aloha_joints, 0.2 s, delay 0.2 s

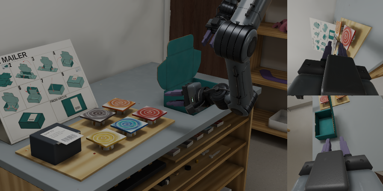R joints 51 41 -69 68 -58 26 17, 523 -166 1045, 0 79 -62, 100 0 -1, 31. L joints 3 49 -84 91 72 -14 -40, 374 320 965, 96 6 -26, -26 -2 -97, 24. Torso joints 738. Base. Camera -486 1524 1548, 59 -72 -36, -77 -63 1
[0.046, 0.857, -1.459, 1.586, 1.265, -0.251, -0.696, 0.26, 0.882, 0.721, -1.196, 1.180, -1.005, 0.458, 0.305, 0.33, 0.738, 0.000, 0.000, 0.000]

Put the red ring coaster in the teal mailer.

[0.043, 0.809, -1.449, 1.489, 1.246, -0.229, -0.650, 0.26, 0.881, 0.723, -1.196, 1.183, -1.004, 0.456, 0.309, 0.33, 0.738, 0.000, 0.000, 0.000]
